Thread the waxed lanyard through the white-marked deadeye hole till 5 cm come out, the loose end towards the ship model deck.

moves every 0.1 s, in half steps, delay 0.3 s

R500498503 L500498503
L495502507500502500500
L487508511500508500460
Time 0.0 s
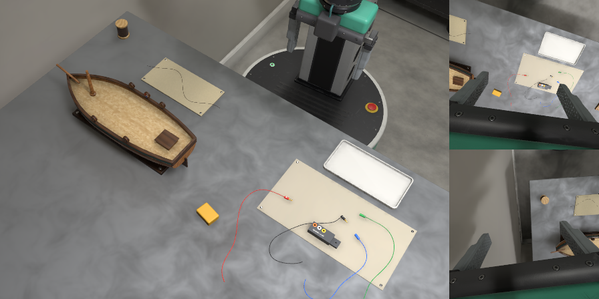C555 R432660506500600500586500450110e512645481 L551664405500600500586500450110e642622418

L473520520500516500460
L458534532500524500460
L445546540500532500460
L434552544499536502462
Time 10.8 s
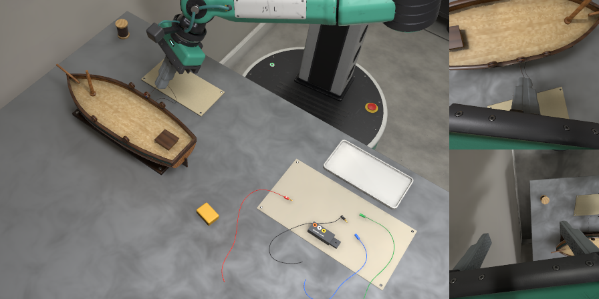C555 R432660506500600500586500450110e513644481 L476715434459589481449495586000e589648431

L500498500
L498496499
L498496496
L498498496
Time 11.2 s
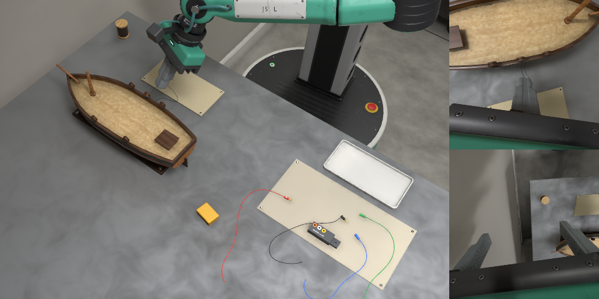C555 R432660506500600500586500450110e513644481 L476715434459589481449495586000e589648431

hold
hold
hold
hold
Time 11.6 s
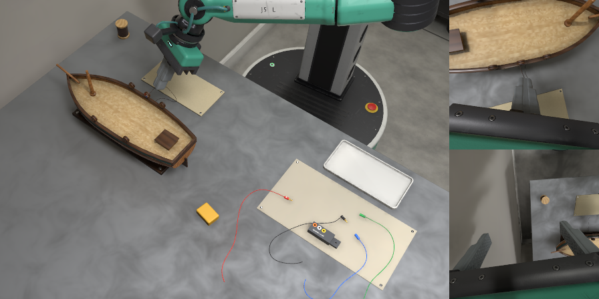C555 R432660506500600500586500450110e513644481 L475715433459589481449495586000e589649431

L501498498
L501498496
L501498496
L499498494
L497498493
L496498495
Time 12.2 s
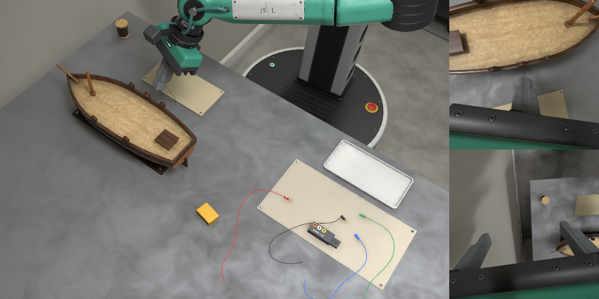C555 R432660506500600500586500450110e513644481 L474715433459589481449495586000e588649431

L498498496
L499498494
L499498494
L500496497
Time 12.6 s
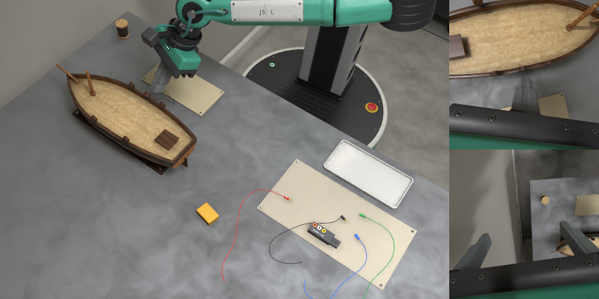C555 R432660506500600500586500450110e513644481 L473715431459589481449495586000e588649432

hold
hold
hold
L502498501500500500512
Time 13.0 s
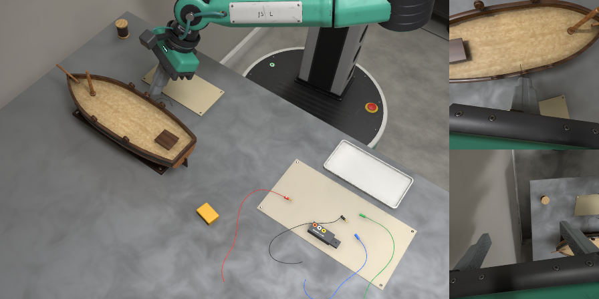C555 R432660506500600500586500450110e513644481 L473715430459589481449495586000e587649432

hold
hold
hold
hold
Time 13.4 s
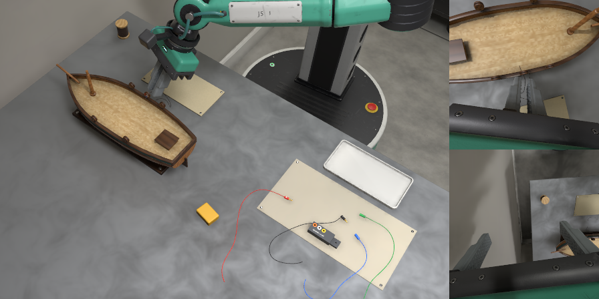C555 R432660506500600500586500450110e513644481 L472715430459589481449495586012e587649432

L504490501500498500500
L504480501501496498500
L501472498507486493500
L496470492515474489500
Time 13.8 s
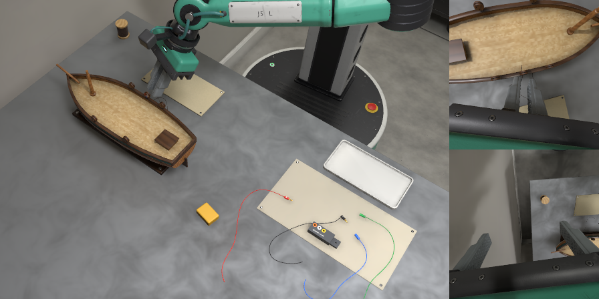C555 R432660506500600500586500450110e513644481 L473715430459589481449495586012e587649432

L488478482516468487500
L482492473516468487500
L481506475518468486500
L487518481516470487500
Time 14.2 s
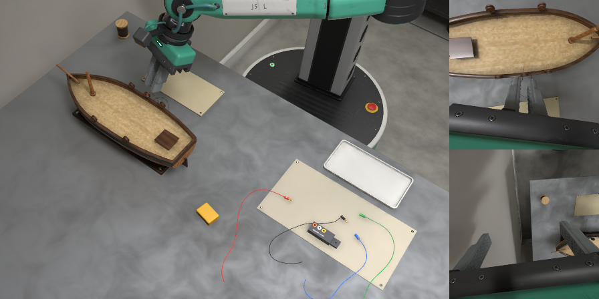C555 R432660506500600500586500450110e513644481 L472710428467593482437492577012e584647434

L494520491511480491500
L503516500503490495500
L506508502
hold
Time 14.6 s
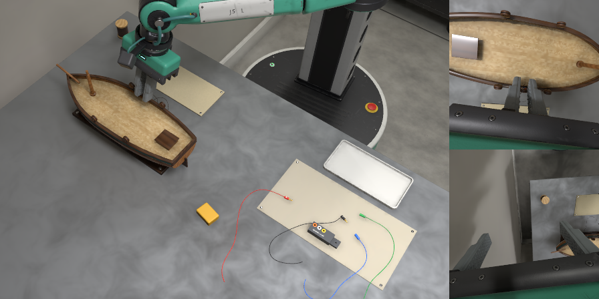C555 R432660506500600500586500450110e513644481 L468712423480597489421491560012e572649444

hold
hold
hold
hold
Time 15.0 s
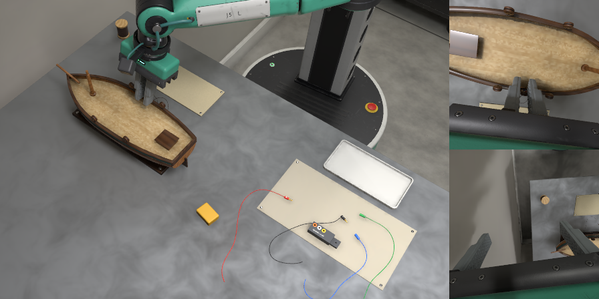C555 R432660506500600500586500450110e513644481 L468714423481598488419491558012e570650447

hold
hold
L503498502
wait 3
L504496501499500502497
hold
L504498501500500500497
L503498502
hold
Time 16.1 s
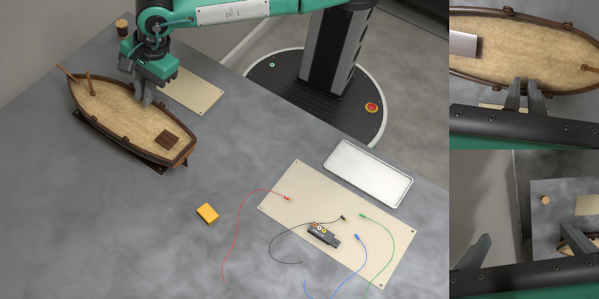C555 R432660506500600500586500450110e513644481 L468714423481597488419491558008e570650446

hold
L503496500
L501498496
L495498489498500503500
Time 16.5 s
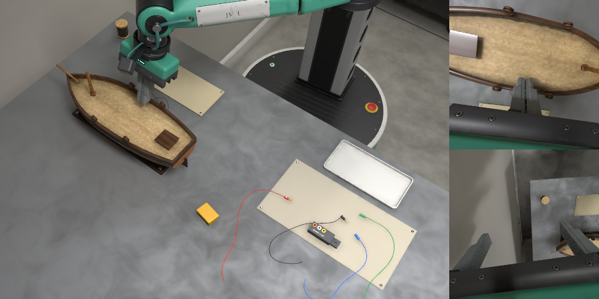C555 R432660506500600500586500450110e513644481 L468714423481597488419491558001e570650446

L489498480493500507500
L486496475486498510500
L484498471484498513500e495498507
L482500473484498513500
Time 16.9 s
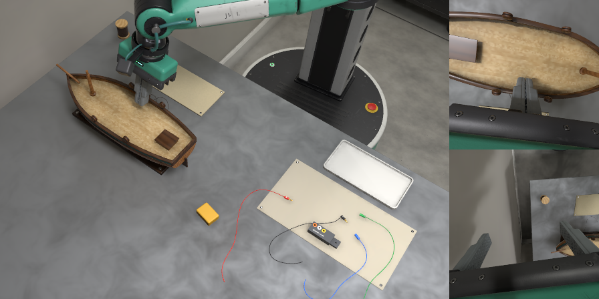C555 R432660506500600500586500450110e513644481 L466714421480597487419491558001e569651447

L485504472484498513500
L488508479485498511500
L493506485490500507500
L497502493494500505500
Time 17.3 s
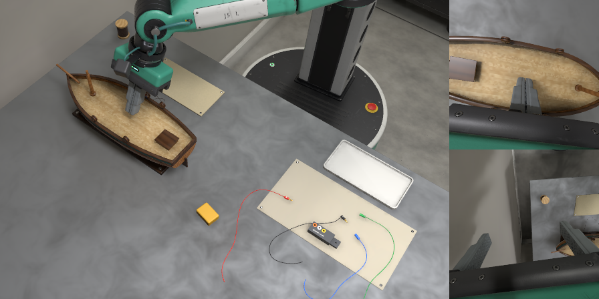C555 R432660506500600500586500450110e513644481 L462714415472593476419491558001e568650448

L501498498
hold
hold
L504496501500500500519
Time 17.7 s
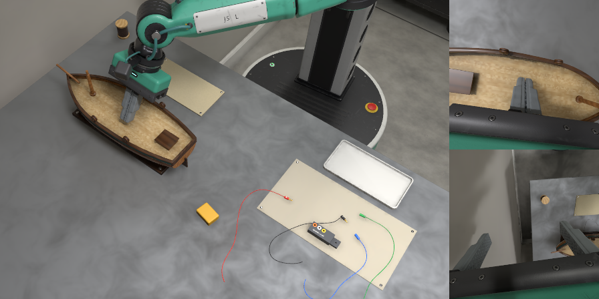C555 R432660506500600500586500450110e513644481 L460716412467589469419491559001e568652448

hold
hold
L503498502
L503492502
L503482502
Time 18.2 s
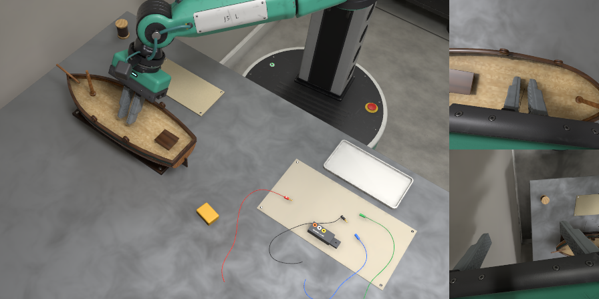C555 R432660506500600500586500450110e513644481 L460716412467589469419491559020e568652448

L505462503500500500520
L507438505
L509422509
L516420516e514454483
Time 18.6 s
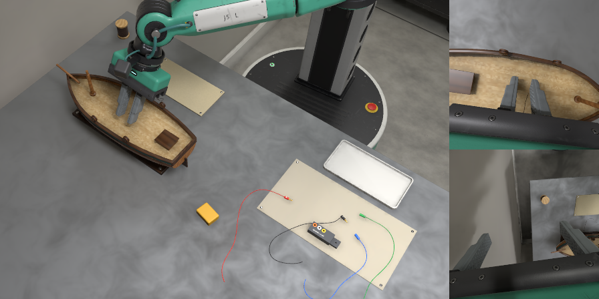C555 R432660506500600500586500450110e513644481 L459714412467589469420491559019e568651448

L518430520
L516452516
L511474513
L507488505
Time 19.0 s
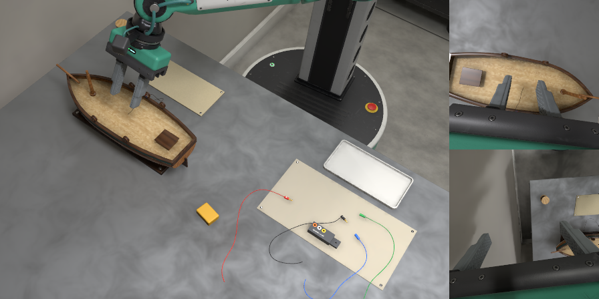C555 R432660506500600500586500450110e513644481 L461700414467589469419491559039e571642444

hold
L502498501
hold
L503498502
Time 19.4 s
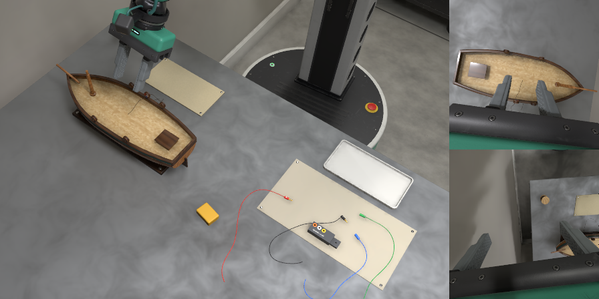C555 R432660506500600500586500450110e513644481 L463693416468589469419491559039e574638442

hold
hold
hold
hold
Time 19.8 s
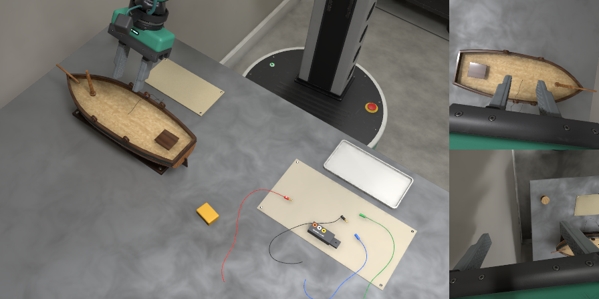C555 R432660506500600500586500450110e513644481 L462693416468589469419491559039e574638442

hold
hold
hold
hold
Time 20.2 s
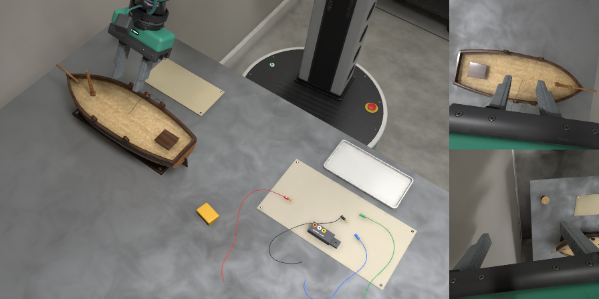C555 R432660506500600500586500450110e513644481 L463693416468589469419491559039e574638442

hold
hold
hold
hold
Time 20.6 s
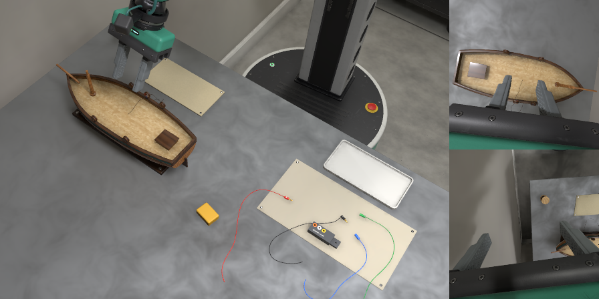C555 R432660506500600500586500450110e513644481 L463693416468589469419491559039e574638442

done
